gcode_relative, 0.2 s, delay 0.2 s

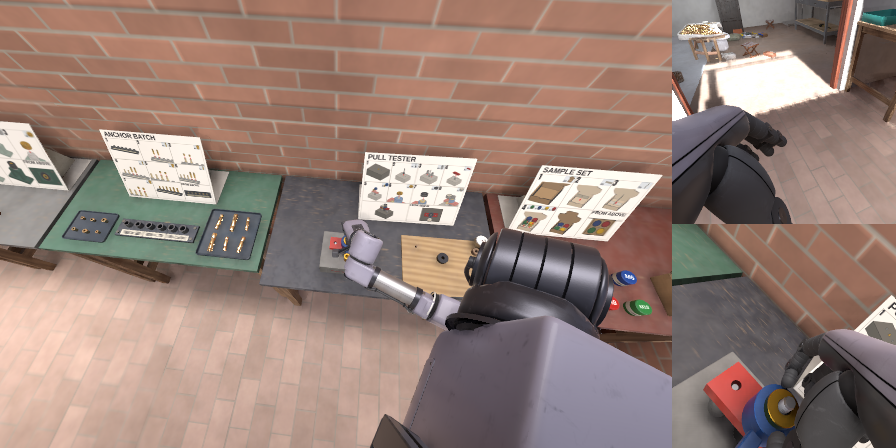R 325 -368 948, 0 2 -100, 64 -77 -1, 27, tips 15 17 108, 23 73 109, 5 44 65, -12 42 57, -28 39 52. L 231 326 981, 50 12 -86, 35 -94 7, 96, tips 15 12 123, 26 -105 124, 5 -106 125, -16 -106 122, -40 -102 103. Base. Head -59 63. Camera 192 -54 1748, 23 -39 -89, -86 -51 0

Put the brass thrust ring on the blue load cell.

T1 G91 G1 X-0.1 Y0.1 Z25.6 A0.0 B0.0 C0.0 S29.4
T1 M100 (thumb) 0.0 2.2 1.2
T1 M100 (index) -0.6 -3.3 -0.6
T1 M100 (middle) 0.0 0.6 2.3
T1 M100 (ring) 0.1 -0.9 3.0
T1 M100 (little) 0.1 -0.2 1.3
